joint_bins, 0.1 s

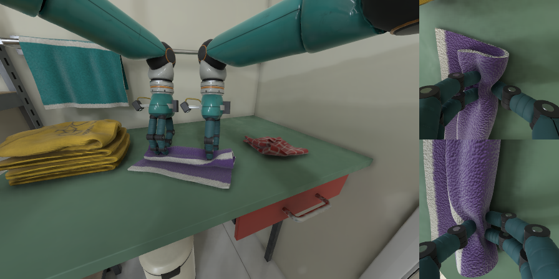R joints 92 11 -76 32 97 -92 46, 539 -4 888, -22 2 -98, 97 -12 -22, 10, tips 0 -24 146, 12 4 146, -12 1 146. L joints 99 26 -106 42 123 -83 -160, 560 127 888, -22 2 -98, 96 -15 -22, 12, tips 0 11 144, 12 -18 146, -12 -18 146. Torso joints 483. Base. Head 0 24. Camera 200 0 1074, 91 0 -41, 0 -100 0

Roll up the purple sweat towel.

127 138 126 154 122 136 143 1 128 128 128 128 128 128 128 128 128 132 136 125 146 124 141 137 1 128 128 128 128 128 128 128 128 128 128 128 128 128 128 128
